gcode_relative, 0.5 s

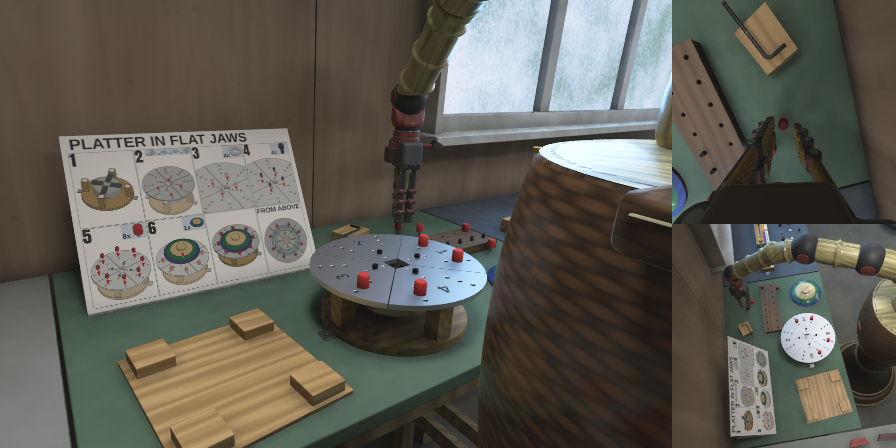R 799 -221 876, -1 1 -100, 98 -17 -1, 28. Camera -98 412 1202, 85 -43 -32, -44 -90 3

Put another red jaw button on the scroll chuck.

G91 G1 X0.0 Y2.0 Z0.5
